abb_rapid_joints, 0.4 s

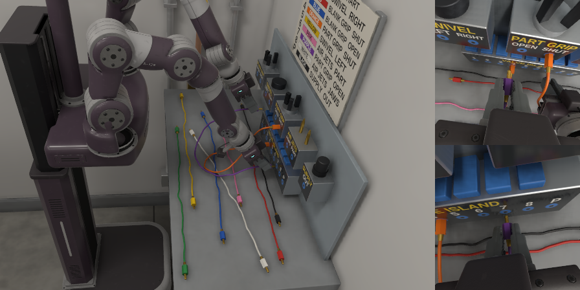R joints -12 7 87 60 -154 15 161, 525 -116 61, 64 2 -76, 5 -100 1, 15. L joints -30 12 31 104 -86 16 109, 488 12 200, 58 -1 -82, -3 -100 0, 15. Torso joints 782. Base. Camera 175 -955 888, 16 74 -65, 99 -13 9
T_ROB_R: MoveAbsJ [-12.0,6.6,86.7,60.0,-153.5,14.6,161.0], vmax, fine, tool0;
T_ROB_R: g_MoveTo 14.5;
T_ROB_L: MoveAbsJ [-30.1,12.3,30.9,103.7,-85.5,16.1,109.4], vmax, fine, tool0;
T_ROB_L: g_MoveTo 14.5;
Set_torso [781.6];
Set_base [0.0,0.0,0.0];

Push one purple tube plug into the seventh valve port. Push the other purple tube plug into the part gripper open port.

T_ROB_R: MoveAbsJ [-11.6,9.3,84.6,58.4,-152.5,13.5,159.6], vmax, fine, tool0;
T_ROB_R: g_MoveTo 0.0;
T_ROB_L: MoveAbsJ [-30.1,12.4,30.8,103.7,-85.4,16.1,109.3], vmax, fine, tool0;
T_ROB_L: g_MoveTo 0.0;
